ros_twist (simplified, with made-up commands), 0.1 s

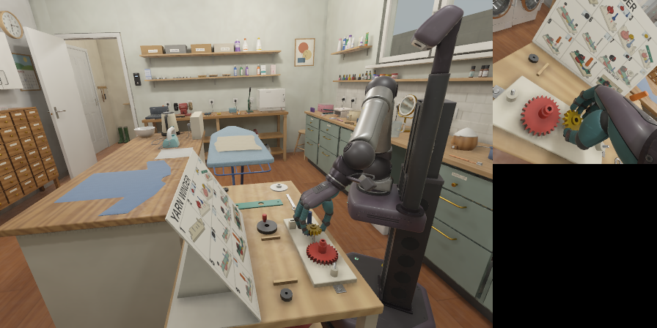R 225 516 66, 1 0 -100, 85 52 1, 36, tips 15 22 124, 22 73 125, 4 73 126, -13 67 122, -28 69 109. Base. Camera 132 1104 469, 43 -84 -33, -90 -44 -4

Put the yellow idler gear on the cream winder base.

twist: {linear: {x: 0.000, y: 0.000, z: 0.000}, angular: {x: 0.00, y: 0.00, z: 0.00}}
gripper: {position: 0.021}
thumb: {thumb_x: 0.000, thumb_y: 0.000, thumb_z: 0.000}
index: {index_x: 0.000, index_y: 0.000, index_z: 0.000}
middle: {middle_x: 0.000, middle_y: 0.000, middle_z: 0.000}
ring: {ring_x: 0.000, ring_y: 0.000, ring_z: 0.000}
little: {little_x: 0.000, little_y: 0.000, little_z: 0.000}
cmd_vel: {linear: {x: 0.000, y: 0.000}, angular: {z: 0.00}}
